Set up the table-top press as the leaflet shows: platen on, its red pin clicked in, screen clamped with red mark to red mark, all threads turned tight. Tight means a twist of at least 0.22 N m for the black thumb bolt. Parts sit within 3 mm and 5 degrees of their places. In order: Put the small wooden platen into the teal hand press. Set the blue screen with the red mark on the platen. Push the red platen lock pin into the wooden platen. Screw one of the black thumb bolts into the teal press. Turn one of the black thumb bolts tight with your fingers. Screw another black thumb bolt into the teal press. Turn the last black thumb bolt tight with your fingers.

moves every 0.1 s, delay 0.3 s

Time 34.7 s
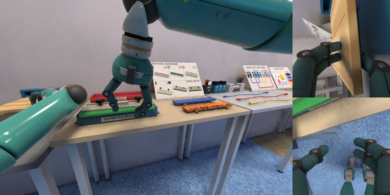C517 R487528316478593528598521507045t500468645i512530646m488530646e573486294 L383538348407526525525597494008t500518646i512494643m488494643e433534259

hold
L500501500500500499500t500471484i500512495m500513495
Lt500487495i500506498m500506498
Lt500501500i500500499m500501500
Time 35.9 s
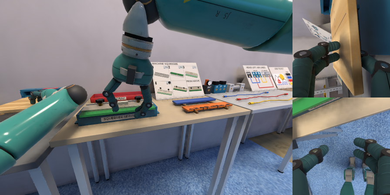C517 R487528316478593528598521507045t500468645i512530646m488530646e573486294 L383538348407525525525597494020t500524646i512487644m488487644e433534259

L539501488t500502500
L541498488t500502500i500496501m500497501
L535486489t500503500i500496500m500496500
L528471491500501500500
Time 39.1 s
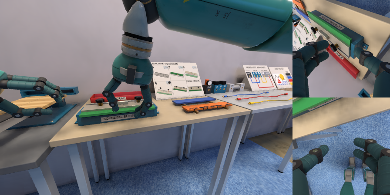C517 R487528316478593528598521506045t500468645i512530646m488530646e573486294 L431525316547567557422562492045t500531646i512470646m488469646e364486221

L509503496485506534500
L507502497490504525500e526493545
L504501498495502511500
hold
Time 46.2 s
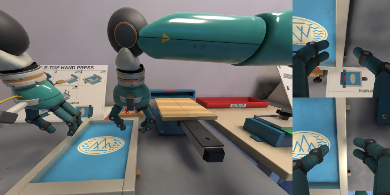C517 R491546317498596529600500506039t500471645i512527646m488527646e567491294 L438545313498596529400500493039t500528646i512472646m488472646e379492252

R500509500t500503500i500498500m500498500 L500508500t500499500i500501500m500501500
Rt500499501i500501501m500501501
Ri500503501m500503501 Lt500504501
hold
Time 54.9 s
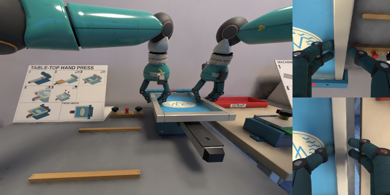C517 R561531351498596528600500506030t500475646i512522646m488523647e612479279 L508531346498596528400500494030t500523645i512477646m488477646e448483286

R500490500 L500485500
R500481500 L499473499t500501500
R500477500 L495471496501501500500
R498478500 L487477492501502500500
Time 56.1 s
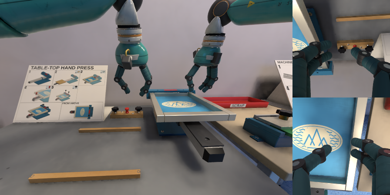C517 R548518349497598520597498526034t500474646i512525646m488525647e601473286 L485518331502593536400499508034t500526645i512475646m488475646e415484281

R463498497494483498500 L456501471503508501500
R463498497494484497500 L456501470503508501500
R463499497494484497500 L455501470503508501500
R466499497494485498500 L460501473503507501500e457485452
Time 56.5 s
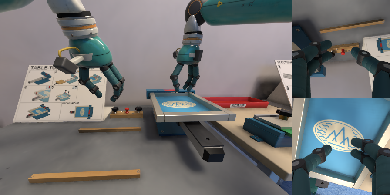C517 R532518347496599510586498550034t500474646i512525646m488525647e586472292 L466518318505590542402497519034t500526645i512475646m488475646e392485267

R480499498496491499500 L477500484
R495499499499497500500 L493500495500501500500
R502501500
hold
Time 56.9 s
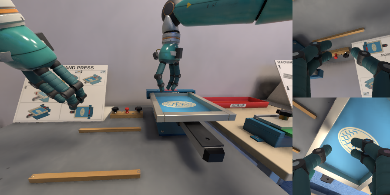C517 R517517345499600500573500568034t500474646i512525646m488525647e572470295 L448518306508588547404494529034t500526645i512475646m488475646e376480250

hold
hold
R499500500 L499500500
R499500501 L499500501
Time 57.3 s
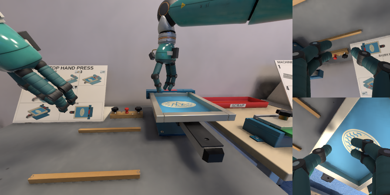C517 R517517345499600500572501569034t500474646i512525646m488525647e572470295 L448519306509588546405494529034t500526645i512475646m488475646e375480249

hold
hold
hold
B501502500
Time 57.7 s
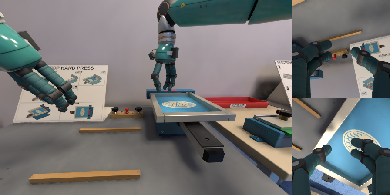C517 R517517345499600500572501569034t500474646i512525646m488525647e571470295 L448519306509588546405494529034t500526645i512475646m488475646e375480249

B504506500
B508512500
B512518499
B516524499
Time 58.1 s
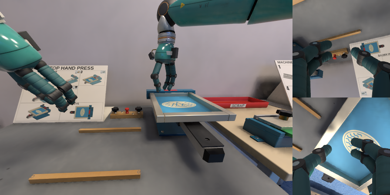C517 R517517345499600500572501569034t500474646i512525646m488525647e571470296 L448518306509588546405494529034t500526645i512475646m488475646e375480249

B519529499
B521532499
B522534499
B523535499
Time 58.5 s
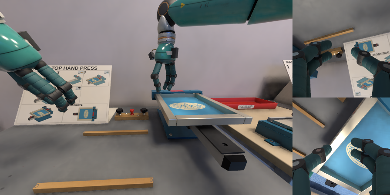C517 R517517345499600500572501569034t500474646i512525646m488525647e571470295 L448518306509588546405494529034t500526645i512475646m488475646e375480249

B523535499
B522533499
B520532499
B518529499
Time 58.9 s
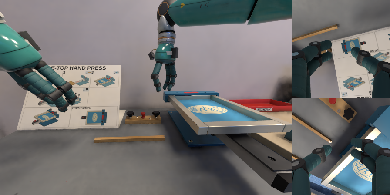C517 R517517345499600500572501569034t500474646i512525646m488525647e572470295 L448519306509588546405494529034t500526645i512475646m488475646e375480249

B516524499
B513519500
B509513500
B505507500
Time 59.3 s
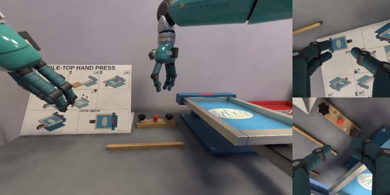C517 R517517345499600500572500569034t500474646i512525646m488525647e572470295 L448519306509588546405494529034t500526645i512475646m488475646e376480249

hold
hold
hold
hold
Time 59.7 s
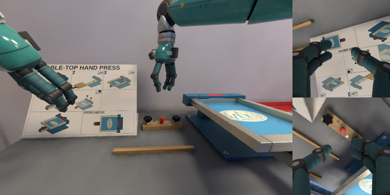C517 R517517345499600500572501569034t500474646i512525646m488525647e572470295 L448519306509588546405494529034t500526645i512475646m488475646e375480249

hold
R500500500
hold
hold
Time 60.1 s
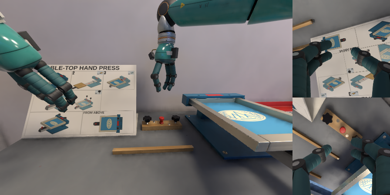C517 R517517345499600500572501569034t500474646i512525646m488525647e572470295 L448519306509588546405494529034t500526645i512475646m488475646e375480249

hold
R500517501
R501533502
R501541502
R501539502500500499500
R501538501
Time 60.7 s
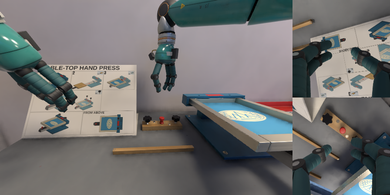C517 R517522346499600500572501569034t500474646i512525646m488525647e572474295 L448519306509588546405494529034t500526645i512475646m488475646e375480249

R500536501
R500533501
R501528500
R500522500
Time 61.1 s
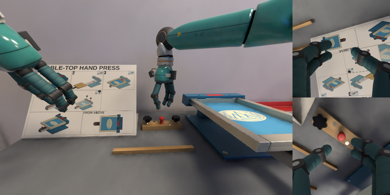C517 R517539346500600500572500569034t500474646i512525646m488525647e571482295 L448518306509588546405494529034t500526645i512475646m488475646e375480249

R500517500
R500509500
R500503500
hold
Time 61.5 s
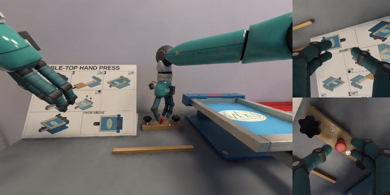C517 R517550346500600499572500569034t500474646i512525646m488525647e570487294 L448518306509588546405494529034t500526645i512475646m488475646e375480249

hold
hold
hold
R501500500
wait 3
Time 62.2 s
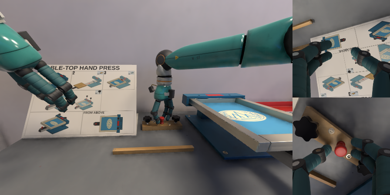C517 R517552347500600500572500569034t500474646i512525646m488525647e570487294 L448519306509588546405494529034t500526645i512475646m488475646e375480249

Rt500505500i500495500m500495500
hold
Rt500505500m500495500
Rt500505500i500495500m500495500
Rt500505500i500495500m500495500
Rt500505500i500495500m500495500
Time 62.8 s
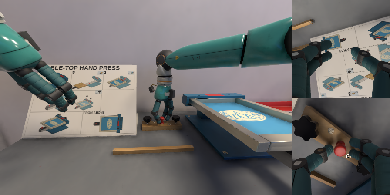C517 R518552347500600500572500569025t500478646i512521646m488521647e570487294 L448519306509588546405494529034t500526645i512475646m488475646e375480249

Rt500505500i500495500m500495500
Rt500505500i500495500m500495500
Rt500505500i500495500m500495500
Rt500501500i500498500m500495500
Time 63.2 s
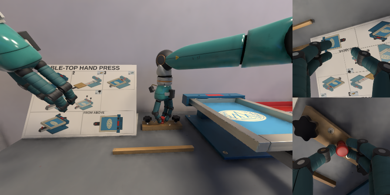C517 R518552347500600500572500569014t500484646i512516647m488515647e570487294 L448519306509588546405494529034t500526645i512475646m488475646e375480249

Rt500501500m500499500
Rt500512494i500491496m500492496
Rt500524487i500482492m500484492
Rt500526485i500480490m500481490
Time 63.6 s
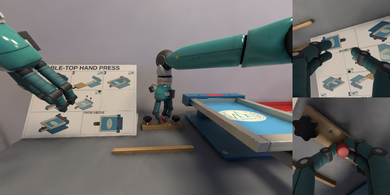C517 R518552347500600500572500569009t500486646i512513647m488512647e570487294 L448519306509588546405494529034t500526645i512475646m488475646e375480249

R501493501t500525486i500481491
R501480501t500525485i500480490m500481490
R502469498t500525485i500479490m500480490
R503464493t500526485i500478489
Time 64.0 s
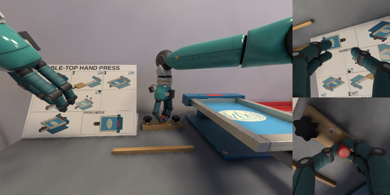C517 R517551346500600500572500569002t500491644i512510646m488509645e570487294 L448519306509588546405494529034t500526645i512475646m488475646e375480249

R505461487
R508457482
R511457478
R513461476500502500500
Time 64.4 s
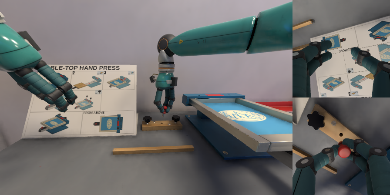C517 R519536344500600500572500569002t500491644i512510646m488509645e575480294 L448519306509588546405494529034t500526645i512475646m488475646e375480249

R517469474499506499500
R522478472499510498500
R526488470499513498500
R530496467499516498500
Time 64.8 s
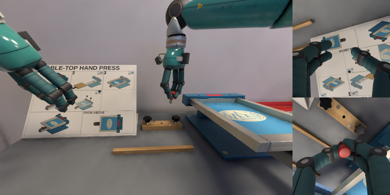C517 R525519334500600501575499566002t500491644i512510646m488509645e586472292 L448519306509588546405494529034t500526645i512475646m488475646e375480249

R532501466499517498500
R533502466500518498500
R533502466500518497500
R532502466499518497500
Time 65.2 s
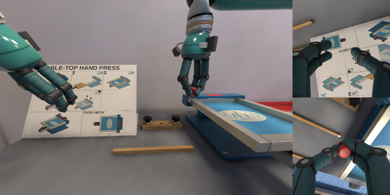C517 R538516320503600501588497548002t500491644i512510646m488509645e601470286 L448519306509588546405494529034t500526645i512475646m488475646e375480249

R531502467499518498500
R532502467500518498500
R532502466500518497500
R532502466499518497500
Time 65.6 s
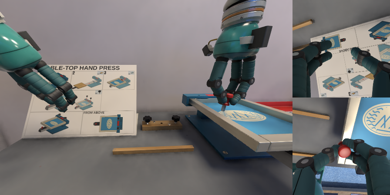C517 R552517305507600500597493522002t500491644i512510646m488509645e616468275 L448519306509588546405494529034t500526645i512475646m488475646e375480249

R532501467499518498500
R532502467500518498500
R532502466500518497500
R532502467500518497500t500524485i500477488m500479489
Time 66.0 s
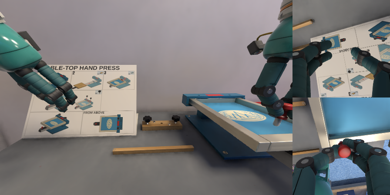C517 R566518291510600499599490495002t500491644i512510646m488509645e628463260 L448519306509588546405494529034t500526645i512475646m488475646e375480249

R525501474500514498500
R512500487
R502500498499501500500
hold
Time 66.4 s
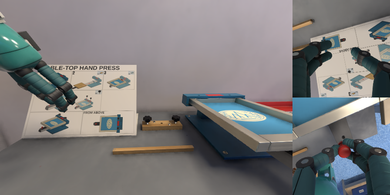C517 R580519278513599497595487470002t500491644i512510646m488509645e636455242 L448518306509588546405494529034t500526645i512475646m488475646e375480249

R500500501
R500503500
R500510500501500500500
R499515501
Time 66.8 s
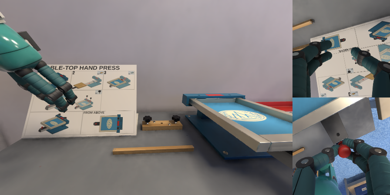C517 R580519277513599496594487470002t500491644i512510646m488509645e637454240 L448519306509588546405494529034t500526645i512475646m488475646e375480249

R498516502501500501500
R499516501502500501500
R499517501
R499513501
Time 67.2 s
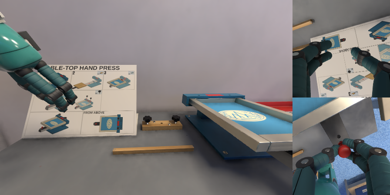C517 R580524277512599497594488469002t500491644i512510646m488509645e637457242 L448519306509588546405494529034t500526645i512475646m488475646e375480249

hold
hold
hold
R500500499
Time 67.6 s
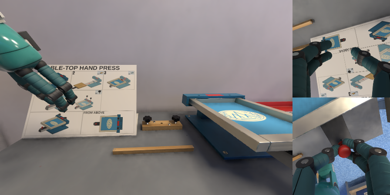C517 R579529278512599499594488469002t500491644i512510646m488509645e637459242 L448519306509588546405494529034t500526645i512475646m488475646e375480249

R500502499t500524487
R500504499
R500505500
R500505500
R500504500
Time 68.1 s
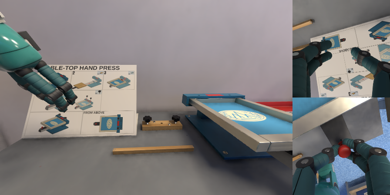C517 R580530278512599499594488469002t500491644i512510646m488509645e637459242 L448519306509588546405494529034t500526645i512475646m488475646e375480249

R500504500
R500505500
R500505500
hold
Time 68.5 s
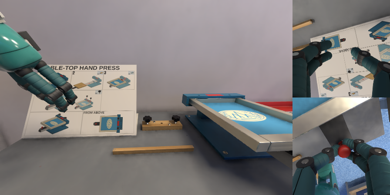C517 R580532278512599499594488469002t500491644i512510646m488509645e637460243 L448519306509588546405494529034t500526645i512475646m488475646e375480249

hold
hold
R499503501
R499505501
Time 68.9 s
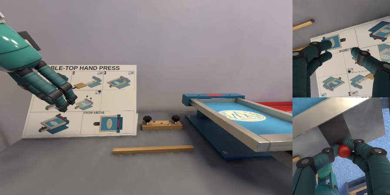C517 R580533277512599498594488469002t500491644i512510646m488509645e637460243 L448519306509588546405494529034t500526645i512475646m488475646e375480249

R500507501
R500507501
R499507501
R499508501
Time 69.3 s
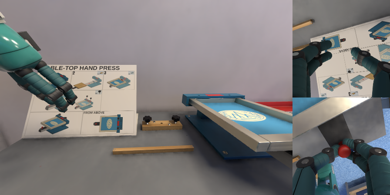C517 R580535277512599498594488469002t500491644i512510646m488509645e637461243 L448519306509588546405494529034t500526645i512475646m488475646e375480249

R500509501
Rt500523487i500476487
Rt500525484i500478489
hold
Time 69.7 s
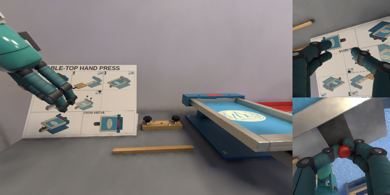C517 R580536277512599498594488469001t500491644i512511646m488509645e637462244 L448519306509588546405494529034t500526645i512475646m488475646e375480249

hold
R500503501
R500501501
R500500501
R500499501501500501500
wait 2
Rt500513493i500488495m500489495
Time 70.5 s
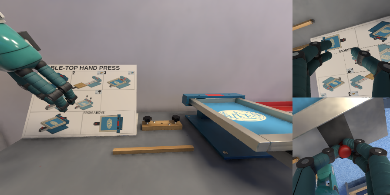C517 R579536277512599498594488469001t500492643i512511646m488510646e637462244 L448518306509588546405494529034t500526645i512475646m488475646e375480249

R500499501t500499500i500499500m500499500
Rt500498500i500501500m500502500
Rt500498500i500503500m500503500
Rt500497500i500504500m500504500
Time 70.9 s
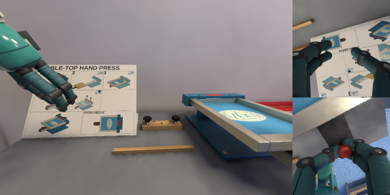C517 R579536277512599499594489469002t500491644i512511646m488510646e637462243 L448518306509588546405494529034t500526645i512475646m488475646e375480249

Rt500492500i500508500m500509500
Rt500487501i500512500m500513500
Ri500509500m500512500
R500500500t500493501i500505500m500506500
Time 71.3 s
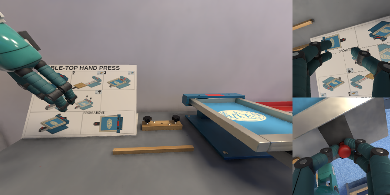C517 R579536278511599499594489469009t500488644i512515646m488513646e637462243 L448518306509588546405494529034t500526645i512475646m488475646e375480249

Ri500501500
R500491500
R500475500
R500464500
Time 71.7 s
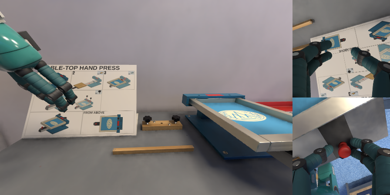C517 R580536278511599499594489469031t500476645i512524646m488525646e637462243 L448519306509588546405494529034t500526645i512475646m488475646e375480249

R500460500
R495468509499493500500t500492500i500507500m500507500
R485482525498480501500
R476493538497470502500e485520545
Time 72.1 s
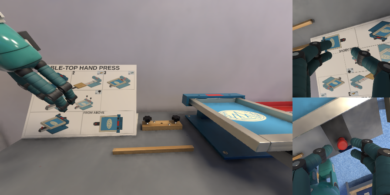C517 R579524278511599499594489469032t500475645i512524646m488525646e637456240 L448518306509588546405494529034t500526645i512475646m488475646e375480249

R472497545496466503500i500503500
R471498546497464503500
R470499546498463503500
R470500546499463503500
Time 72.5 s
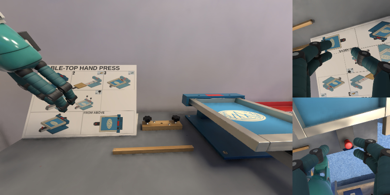C517 R572517289509600499600491501046t500468645i512530647m488531646e630462257 L448519306509588546405494529034t500526645i512475646m488475646e375480249

R471500546499463503500
R472499546499463502500
R471499546500463503500
R470499546500463503500
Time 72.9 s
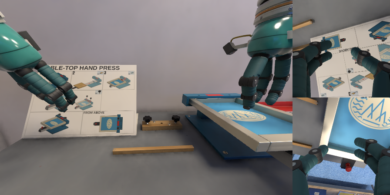C517 R559516309506600498584496554047t500468645i512531647m488532646e617470274 L448518306509588546405494529034t500526645i512475646m488475646e375480249

R471500546501463503500
R471500547501463503500
R472500546501464503500
R477507538502470502500
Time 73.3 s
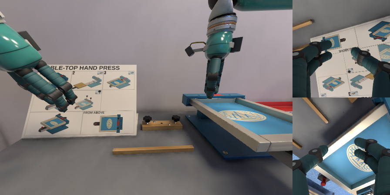C517 R545516329503600498543501590047t500468645i512531647m488532646e600472286 L448518306509588546405494529034t500526645i512475646m488475646e375480249

R486519523502481501500
R494529511502491501500
R499535504
R500529501
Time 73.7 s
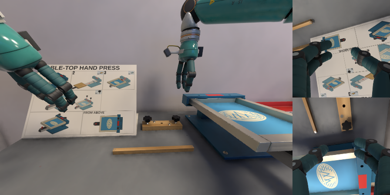C517 R534518346500600498497502600047t500468645i512531647m488532646e584473293 L448519306509588546405494529034t500526645i512475646m488475646e375480249

R500514500
hold
hold
hold
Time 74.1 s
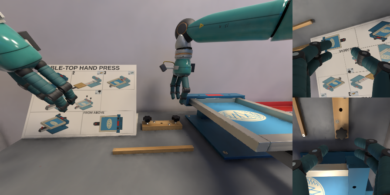C517 R533530347500600499492501600047t500468645i512531647m488532646e583478293 L448519306509588546405494529034t500526645i512475646m488475646e375480249

hold
R499517500500501499500
R498533499
R498538499
